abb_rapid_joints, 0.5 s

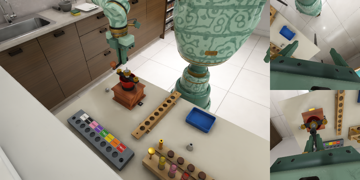R joints 14 89 -10 124 124 -110 101, 331 -418 254, 0 0 -100, 53 85 0, 11. L joints 102 48 -90 126 135 -113 115, 362 181 308, 0 1 -100, 0 100 1, 110. Torso joints 409. Base. Camera 917 -272 654, -71 -12 -70, -13 99 -4
T_ROB_R: MoveAbsJ [13.7,88.8,-10.4,123.6,124.0,-109.8,101.3], vmax, fine, tool0;
T_ROB_R: g_MoveTo 11.0;
T_ROB_L: MoveAbsJ [102.1,48.2,-89.7,125.8,135.0,-112.8,114.7], vmax, fine, tool0;
T_ROB_L: g_MoveTo 110.0;
Set_torso [409.4];
Set_base [0.0,0.0,0.0];

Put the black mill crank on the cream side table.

T_ROB_R: MoveAbsJ [46.3,83.3,-19.8,120.6,156.9,-147.0,126.8], vmax, fine, tool0;
T_ROB_R: g_MoveTo 0.0;
